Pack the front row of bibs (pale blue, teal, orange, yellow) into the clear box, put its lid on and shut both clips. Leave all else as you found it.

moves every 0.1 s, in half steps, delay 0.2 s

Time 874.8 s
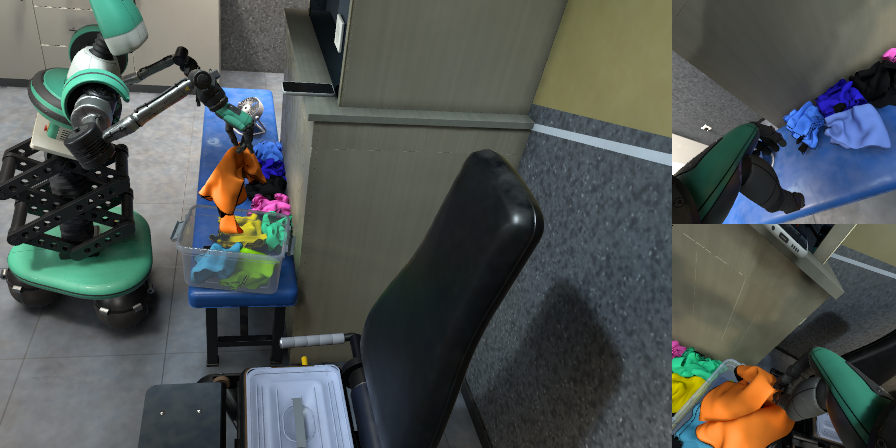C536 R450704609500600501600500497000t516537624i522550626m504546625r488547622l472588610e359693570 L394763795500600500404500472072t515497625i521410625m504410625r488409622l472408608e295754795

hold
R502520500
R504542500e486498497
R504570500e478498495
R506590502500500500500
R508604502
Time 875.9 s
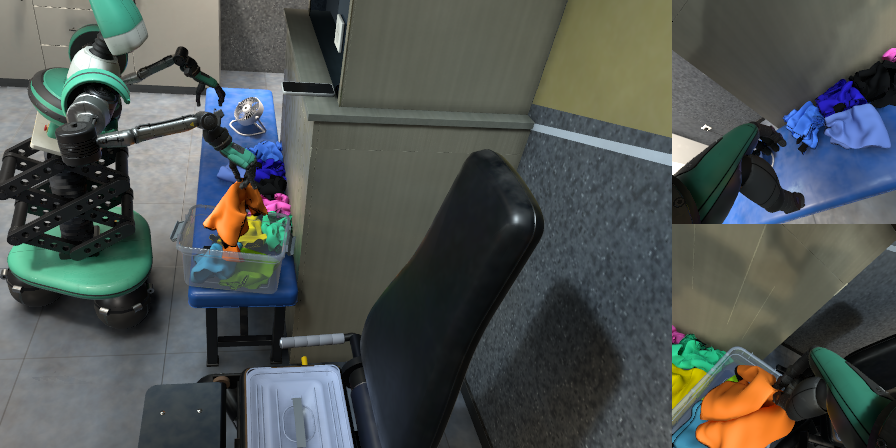C536 R453740609500600500600500497000t516537624i522550626m504546625r488547622l472588610e353692569 L394763795500600500404500472072t515497625i521410625m504410625r488409622l472408608e295753795

R510606500
R510606500
R512604501
R512604501
R514604501
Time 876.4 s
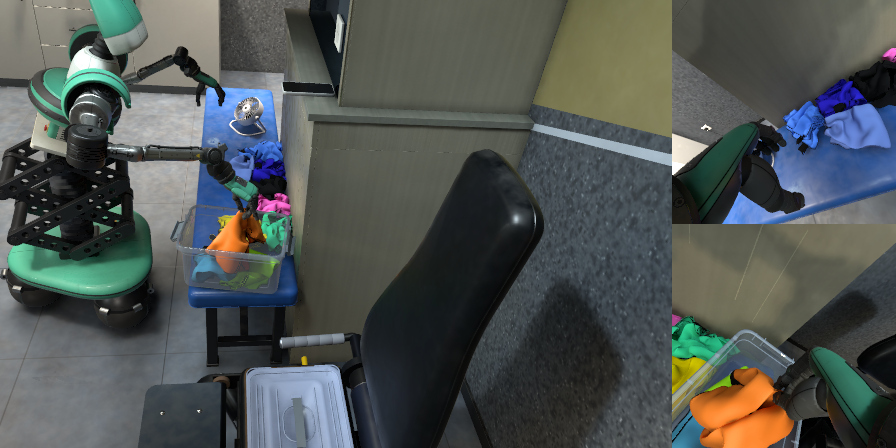C536 R456768609500600500600500497000t516537624i522550626m504546625r488547622l472588610e359695570 L394763795500600500404500472072t515497625i521410625m504410625r488409622l472408608e295753795

R514606499
R514604499
R512600499
R510582500
R508560498
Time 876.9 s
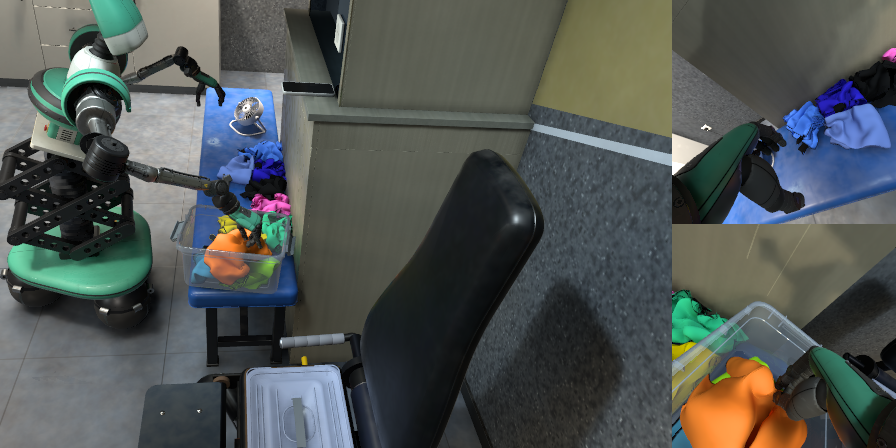C536 R459795609500600500600500497000t516537624i522550626m504546625r488547622l472588610e369706574 L394763795500600500404500472072t515497625i521410625m504410625r488409622l472408608e295753795

R506532500
R502510500
hold
hold
hold
